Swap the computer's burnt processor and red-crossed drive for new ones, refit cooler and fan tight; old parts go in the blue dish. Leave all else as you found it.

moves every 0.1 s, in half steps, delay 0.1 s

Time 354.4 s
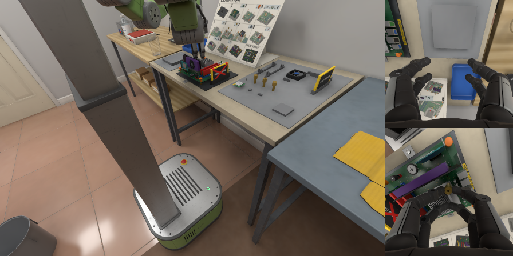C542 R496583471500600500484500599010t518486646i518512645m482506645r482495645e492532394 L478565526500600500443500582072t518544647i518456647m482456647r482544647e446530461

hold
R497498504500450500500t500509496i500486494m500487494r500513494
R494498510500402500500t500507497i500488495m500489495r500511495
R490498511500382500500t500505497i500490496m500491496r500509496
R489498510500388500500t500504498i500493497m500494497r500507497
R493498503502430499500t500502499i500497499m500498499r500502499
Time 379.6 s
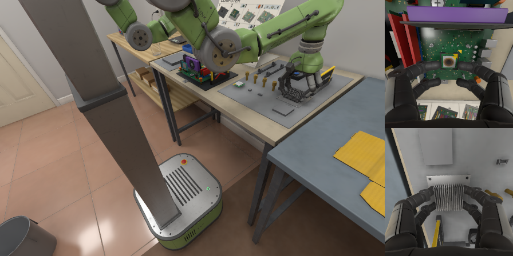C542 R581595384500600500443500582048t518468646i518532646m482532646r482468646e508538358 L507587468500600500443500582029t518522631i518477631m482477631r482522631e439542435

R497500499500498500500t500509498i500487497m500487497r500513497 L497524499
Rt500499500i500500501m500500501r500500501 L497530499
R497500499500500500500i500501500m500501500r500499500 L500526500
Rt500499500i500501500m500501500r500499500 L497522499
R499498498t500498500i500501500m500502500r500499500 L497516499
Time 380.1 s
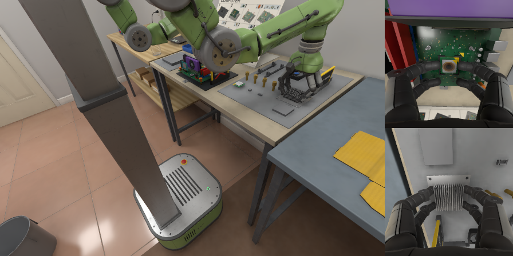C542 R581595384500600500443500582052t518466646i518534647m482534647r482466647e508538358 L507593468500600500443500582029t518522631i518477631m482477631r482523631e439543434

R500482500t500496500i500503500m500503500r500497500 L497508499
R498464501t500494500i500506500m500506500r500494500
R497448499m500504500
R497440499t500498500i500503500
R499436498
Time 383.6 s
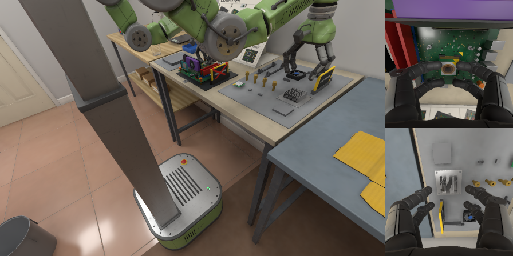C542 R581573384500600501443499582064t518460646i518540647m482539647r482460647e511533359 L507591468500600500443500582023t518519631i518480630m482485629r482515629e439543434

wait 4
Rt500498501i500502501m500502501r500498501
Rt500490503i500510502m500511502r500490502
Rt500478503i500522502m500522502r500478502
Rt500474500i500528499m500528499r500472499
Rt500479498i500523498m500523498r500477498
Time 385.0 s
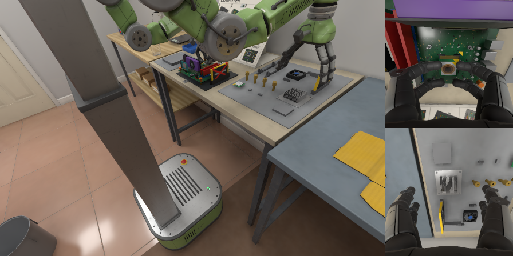C542 R581573384500600501443499582126t519426647i518574647m482574647r482426647e511533359 L507591468500600500443500582023t518519631i518480630m482485629r482515629e439543435

R482498513 L499464498
R474498519t500505500 L499442498
R470498521t500504500i500497499m500497499r500503499 L498424501
R471498523t500503500i500497500m500496500r500504500 L495424504
R473498522t500503500i500496500m500496500r500504500 L495436513
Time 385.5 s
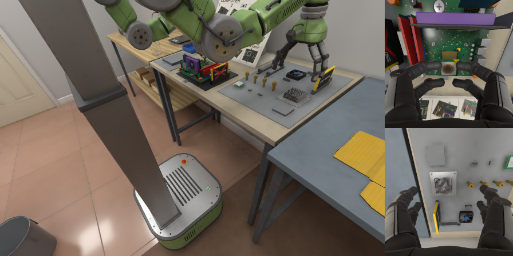C542 R576573388500600500443500582119t519433647i518568647m482568647r482432647e508533359 L507580468501600500443500582023t518519631i518480630m482485629r482515629e440541435

R473498522t500503500i500496500m500495500r500505500 L492456530
R473498522i500496500 L487474548
R471498523t500503500i500496500m500496500r500504500 L481488567
R470500521i500496500m500496500r500504500 L477496586
R473498522500498500500t500503500i500496500m500496500r500504500 L473500601
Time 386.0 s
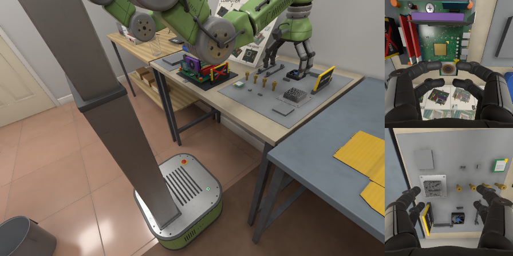C542 R569573394500600500443500582108t519437647i518562647m482561647r482439647e504534359 L504570478500600499443501582023t518519631i518480630m482485629r482515629e444535439

R473498522t500503500i500496500m500496500r500504500 L470502609
R472498520t500505500i500496500m500496500r500505500 L469500612503498501500
R472498520t500503500i500496500m500496500r500505500 L469500612
R473498522t500507500i500496500m500495500r500505500e488494499 L470498609
R473498522t500503500i500496500m500495500r500505500e488490499 L470498609
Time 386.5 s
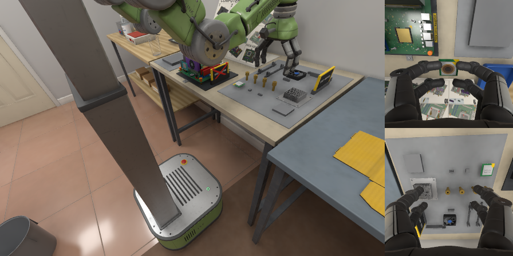C542 R562573400500600500442500582096t519443647i518556647m482555647r482446647e501534359 L497570507500600499443501582023t518519631i518480630m482485629r482515629e449533452

R470498521t500507500i500496500m500495500r500505500e490492498 L471498611
R472498520t500502500i500496500m500495500r500504500 L469500612
R472498520t500506500i500496500m500495500r500505500 L472500608
R472498520t500502500i500496500m500495500r500505500 L473500603502498499500
R472500520500498500500t500507498i500496500m500495498r500505498 L477504588
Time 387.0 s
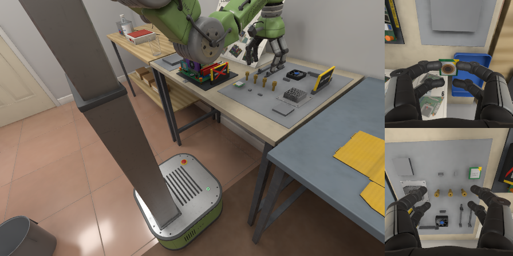C542 R555572406500600500442500582083t519451647i518550647m482548647r482453647e498533358 L489571536500600499443501582023t518519631i518480630m482485629r482515629e453527471

R474500519t500502500i500495500m500495497r500504497 L481516568
R474498519t500506495i500495498m500494493r500505493 L488532545
R474498519t500504496i500495496e496492502 L492546526
R474498519t500505493i500495493m500496493r500504493 L497552512
R474500519t500505493i500496493 L501548502
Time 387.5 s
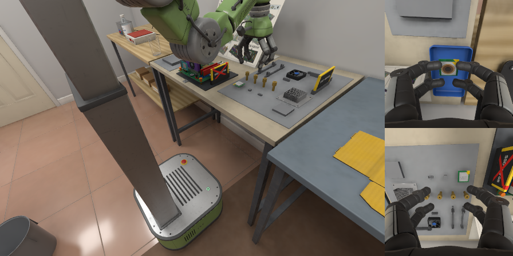C542 R548572412500600500442500581067t518459643i518542645m482538640r482461640e497533358 L484577553500600498442501581023t518519631i518480630m482485629r482515629e454521483

R474504519i500496493m500496493r500505493 L501532497
R474510519t500503496i500496493 L502514495
R476516516i500495494m500496496r500505496
R480522514t500502497i500495495m500497498r500503498 L501498497
R485526509t500503496i500495497m500495499r500504499
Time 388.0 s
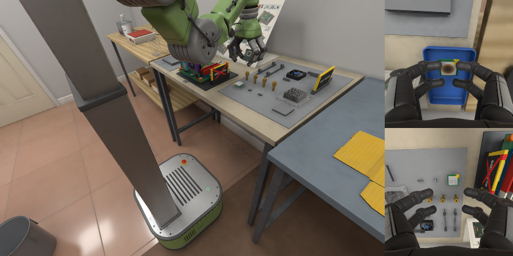C542 R541574417500600500441500581053t518465635i518534634m482533632r482468632e495534359 L484585554500600499442501581023t518519631i518480630m482485629r482515629e454521483

R489532505t500504496i500496498r500503499
R495534503t500504498i500496499m500495499r500505499
R497534499t500504500i500495500m500496500r500504500
R498532496t500508500i500495500m500495500r500505500
R500532496t500506500i500495500r500504500
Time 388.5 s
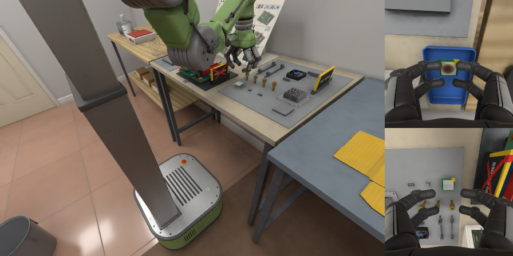C542 R539583419500600500441500581041t518470630i518527630m482526631r482474630e495537358 L484585554500600500442500581023t518519631i518480630m482485629r482515629e454521483

R498524496i500497500
R499510498t500498500i500499500r500501500
Rt500501499i500495498m500493498r500506498 Lt500496497i500505499
Rt500501500i500500501m500499500r500500501
Rt500503499i500496499m500496498r500504499
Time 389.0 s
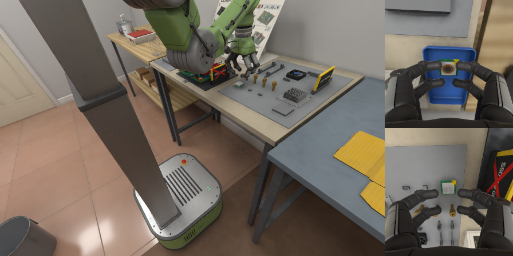C542 R539588419500600500441500581031t518475630i518522630m482521630r482478630e494538357 L484585554500600500442500581023t518519631i518480631m482485629r482515629e454521483

Rt500501501i500502501m500503501r500498501
hold
R500500496 L500496496
R502500495
Rr500499500 Le499480498
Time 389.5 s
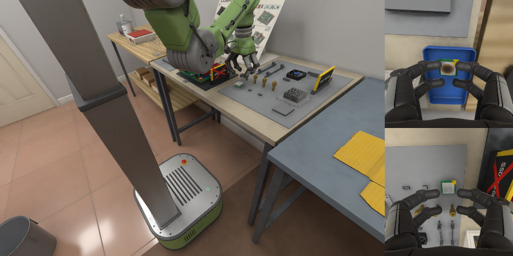C542 R539588419500600500441500581029t518477631i518522630m482522631r482478631e494539357 L484585554500600500442500581023t518518630i518479632m482485629r482515629e454522483

hold
Lt500498499i500507496
hold
hold
hold
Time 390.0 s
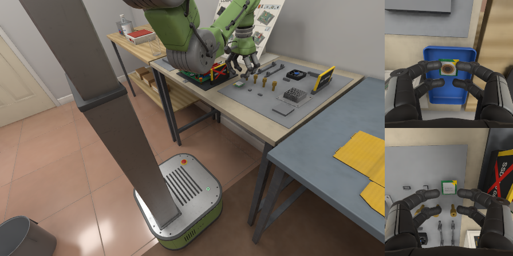C542 R539588419500600500441500581029t518477631i518522630m482522631r482478631e494539357 L485585554500600500442500581023t518519630i518480631m482485629r482515629e454522483

hold
L499520498502502499500
L499540498
L499548498500502500500
L500542500
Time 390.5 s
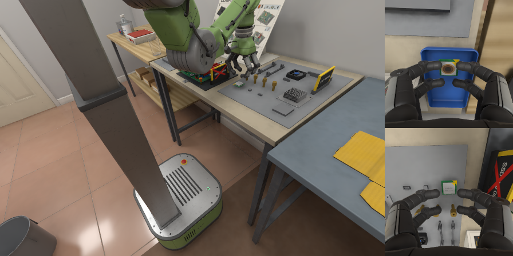C542 R539588419500600500441500581029t518477631i518522630m482522631r482478631e494539357 L484589554500600500443500582023t518519630i518480630m482485629r482515629e454522483

L499540498
L498532496
L498516496
hold
hold
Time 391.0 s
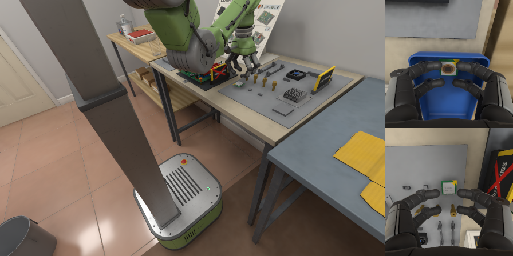C542 R539588419500600500441500581029t518477631i518522630m482522631r482478631e494539357 L484599554500600500443500582023t518519630i518480630m482485629r482515629e454521484

hold
L501498497
L501502497
L498504496
L498504496
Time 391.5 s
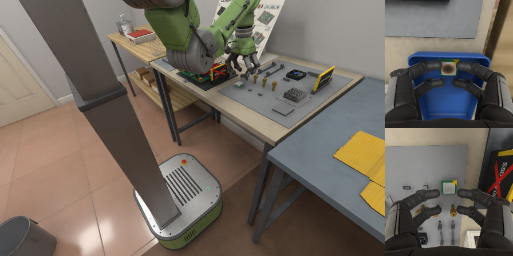C542 R539588419500600500441500581029t518477631i518522630m482522631r482478631e494539357 L485599554500600500443500582023t518519630i518480630m482485629r482515629e454521484

L498504496
hold
hold
L499498498
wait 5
R499514498 Lt500498499i500503499
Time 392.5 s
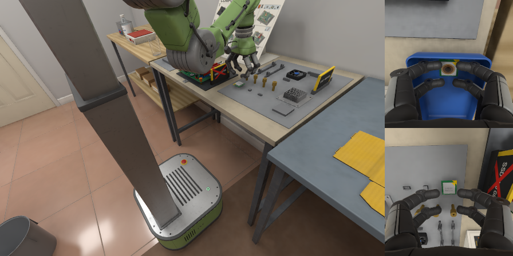C542 R539588419500600500441500581029t518477631i518522630m482522631r482478631e494539357 L484600554500600500443500582023t518519630i518480630m482485629r482515629e454521485

R499530498 Lt500499500i500501500
R499538498 Lt500501500i500499500m500499500r500501500
R498536496 Lt500502500i500498500m500498500r500502500
R498526496 Lt500503500i500497500m500497500r500503500
R499518498 L500494496t500504500i500496500m500495500r500505500
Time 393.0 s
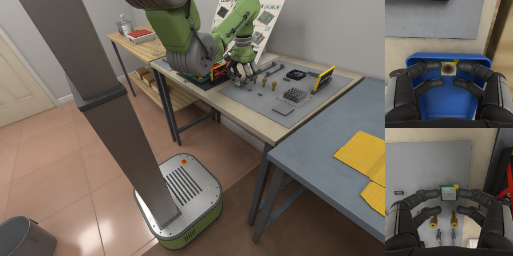C542 R539596419500600500441500581029t518477631i518522630m482522631r482478631e494540357 L484600554500600500443500582026t518521630i518479630m482484629r482516629e454521485

R499510498 L500478496m500494501r500506501
L501462497
L499446498m500496501r500504501
L498436496m500498501r500502501
L499420498501500502500
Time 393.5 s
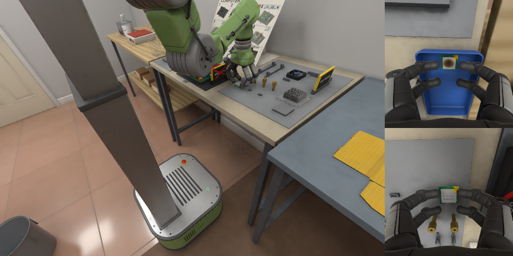C542 R539598419500600500441500581029t518477631i518522630m482522631r482478631e493540356 L484592554500600500443500582033t518524630i518476630m482477630r482523630e454522483

L501412497
L501416497
L499426498
L498444496
L501458497
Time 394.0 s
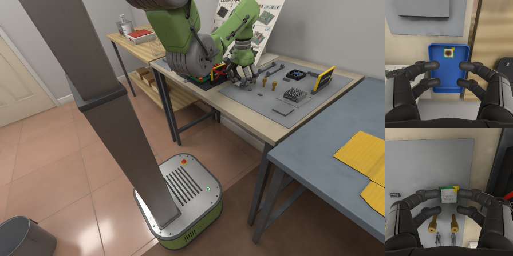C542 R539598419500600500441500581029t518477631i518522630m482522631r482478631e493540356 L484572554500600501443499582033t518524630i518476630m482476630r482523630e454520483

L501476497
hold
hold
hold
R498500496
R498502496
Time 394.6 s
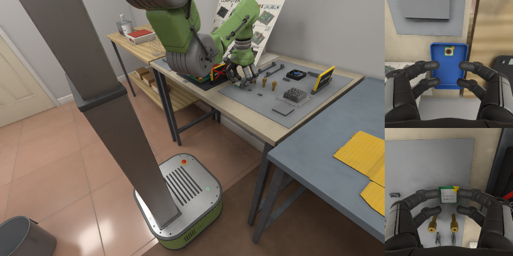C542 R539598419500600500441500581029t518477631i518522630m482522631r482478631e493540356 L485568554500600500443499582033t518524630i518476630m482476630r482523630e454519484

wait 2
R499500498
R499502498
Rt500506500i500495500m500495500r500505500
hold
R501502497t500502500i500498500m500498500r500502500
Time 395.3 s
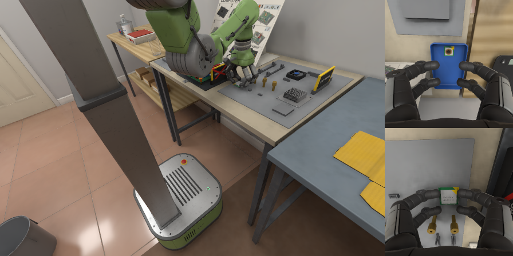C542 R539598419500600500441500581027t518479631i518522630m482521631r482478631e493540356 L485568554500600500443499582033t518524630i518476630m482476630r482523630e454518484

Rt500500498i500497498m500498498r500502498
Rt500502498i500495498m500497498r500503498
Ri500495498m500497498
Rt500504499i500494498m500497499r500503499
hold
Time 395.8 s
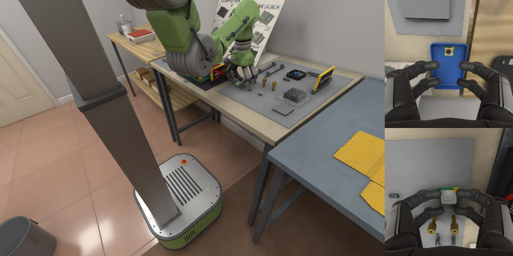C542 R539599419500600500441500581024t518480630i518520630m482516629r482484629e493540356 L485568554500600500443499582033t518524630i518476630m482476630r482523630e454518484

hold
R499496498m500499500
R499490498
R499486498
R499484498
R499484498
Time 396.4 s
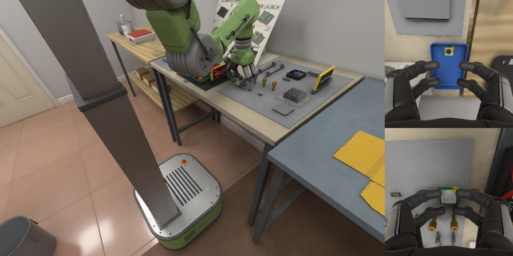C542 R539597419500600500442500581023t518480631i518519630m482514628r482485628e493540356 L485568554499600500443499582033t518524630i518476630m482476630r482523630e454518484

R499484498
hold
R501496497
hold
hold
hold
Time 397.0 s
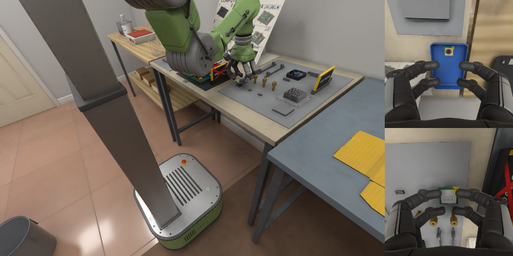C542 R539594419500600500441500581023t518480631i518519630m482514628r482485628e494540357 L485568554500600500443499582033t518524630i518476630m482476630r482523630e454518484

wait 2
Lt500502502i500498502m500498502r500502502
Lt500511510i500488511m500487511r500513511
Lt500529517i500470517m500469517r500531517
Lt500539513i500463513m500462513r500538513
Lt500535504i500469505m500469505r500531505
Lt500520499i500479499m500479499r500521499
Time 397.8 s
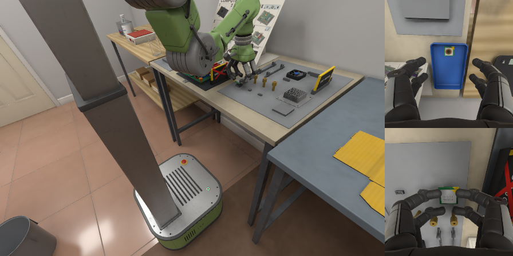C542 R539594419500600500441500581023t518480631i518519630m482514628r482485628e494540357 L485568554500600500443499582103t518560648i518441648m482441648r482559648e454518484

Lm500489499r500511499
hold
Lt500501500
R499488498 L497496493t500495500i500505500m500505500r500495500
R499468498 L494494483
R499446498 L493494475t500495500i500505500m500504500r500496500
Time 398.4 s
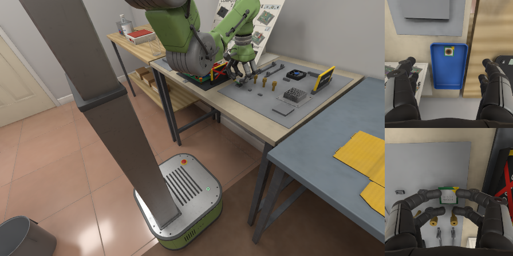C542 R539593419500600500441500581023t518480631i518519630m482514628r482485628e494540357 L484568554499600500443499582126t518572647i518428647m482427647r482573647e454519483

R498428496 L493494472t500497500i500504500m500504500r500496500
R498422501 L493494472t500497500i500505500m500504500r500495500
R494428507 L493494475m500504500
R487442519 L493494475t500497500i500504500m500504500r500496500
R479460530 L493494475t500497500i500503500m500504500r500496500
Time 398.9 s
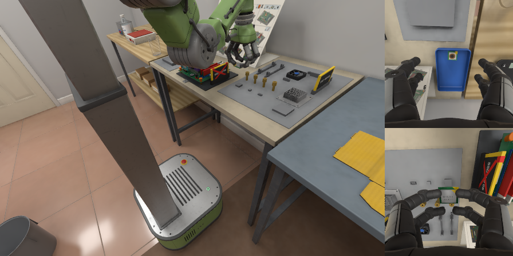C542 R538576420500600501442500581023t518480631i518519630m482514628r482485628e495535359 L483567547500600501443499582113t518565647i518437647m482435647r482564647e452522478

R470476545498502501500e508474527 L493494475t500497500i500504500m500504500r500496500e498506492
R461488558e508476532 L493496475t500497500i500504500m500504500r500496500e499506494
R452494571 L493494475t500497500i500504500m500504500r500496500
R445498581 L492496473t500497500i500504500m500504500r500496500
R442498587503502501500 L493494472t500492500i500504500m500504500r500496500
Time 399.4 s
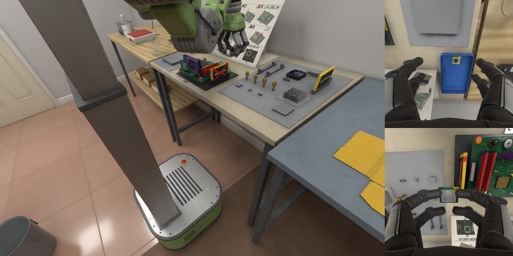C542 R530570433500600499442501582023t518480631i518519630m482514628r482485628e497530367 L481566541500600501443499582102t518560647i518442647m482441647r482558647e450525473

R441498590 L494494474t500497500i500505500m500504500r500496500
R442498587503502501500 L493496475t500493500i500505500m500504500r500496500
R444498584 L493494475t500498500i500505500m500504500r500496500
R451502574 L492494473t500494500i500505500m500504500r500496500
R460508561 L492494473t500499500i500505500m500504500r500495500
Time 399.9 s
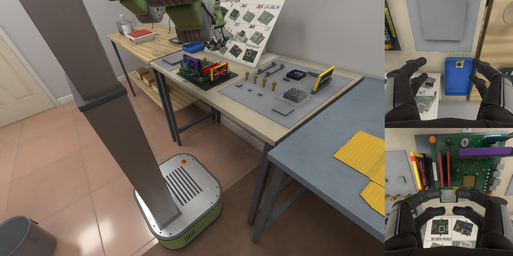C542 R514570457500600499443501582023t518480631i518519630m482514628r482485628e497528385 L479565535500600501443499582087t518552647i518449647m482447647r482553647e448527468

R469520543 L492494473t500494500i500505500m500504500r500495500
R480532527 L494494474t500498500i500504500m500504500r500495500
R490548516 L493494472t500493500i500505500m500504500r500495500
R495560504 L492494473t500498500i500504500m500504500r500495500
R499562498 L493496481t500498500i500503500m500505500r500496500
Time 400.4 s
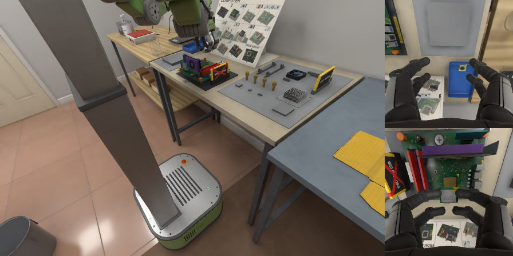C542 R507577468500600499443501582023t518480631i518519630m482514628r482485628e496528393 L477564529500600501443499582075t518546647i518456647m482453647r482545647e446528463

R501550497 L498496490499502498500t500498500m500505500r500497500
R501532497 Lt500497500
R501514497 Li500504500m500503500r500496500
R501502497 Lt500494499i500510499m500509499r500490499
Lt500499500i500499500m500500499r500501500
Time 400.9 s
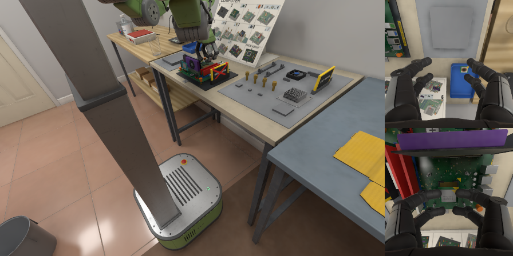C542 R507589469500600500443500582023t518480631i518519630m482514628r482485628e496530392 L476563526500600500444500583067t518542647i518459647m482459647r482541647e445528461

Li500497500m500498500r500503500
Lt500502500
Li500498500
hold
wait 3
R498508496
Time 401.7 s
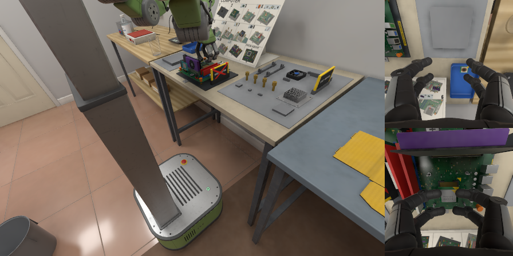C542 R507589469500600500443500582023t518480631i518519630m482514628r482485628e496530392 L476563526500600500444500583066t518541646i518459647m482460647r482540647e445528461

R498518496
R499520498
R500514500
R499508498
hold
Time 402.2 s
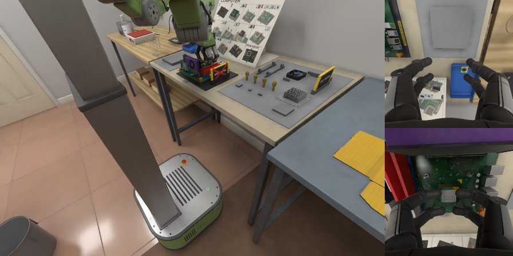C542 R507592469500600500443500582023t518480631i518519630m482514628r482485628e496531392 L476563526500600500444500583066t518541646i518459647m482460647r482540647e445528461

hold
R500498496
hold
R501502497
R499506498
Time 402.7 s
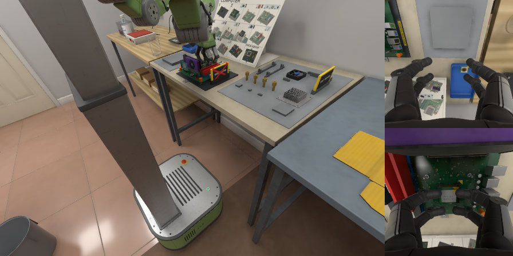C542 R507593468500600500443500582023t518480631i518519630m482514628r482485628e496531392 L476563526500600500444500583066t518541646i518459647m482460647r482540647e445528461

R499508498
R499508498
R500508496
R500508496i500496499
hold
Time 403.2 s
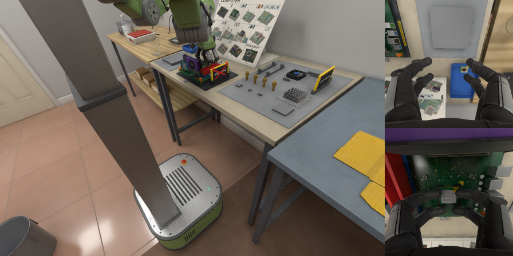C542 R507595468500600500443500582023t518481630i518519630m482514628r482485628e496531392 L476563526500600500444500583066t518541646i518459647m482460647r482540647e445528461

R499498498
hold
hold
hold
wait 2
Rt500503499
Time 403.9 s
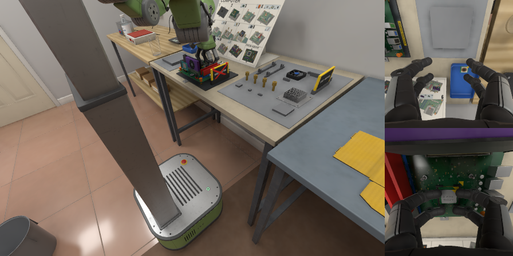C542 R507595468500600500443500582023t518481631i518519631m482514628r482485628e496531392 L476563526500600500444500583066t518541646i518459647m482460647r482540647e445528461

R500498496500498500500t500501500i500499500
Rt500499500i500501500m500501500r500499500
R499500498t500498500i500502500m500502500r500498500
R499500498t500497500i500503500m500503500r500497500
R499496498t500495500i500505500m500507501r500494501
R500478496i500505500m500507501r500494501
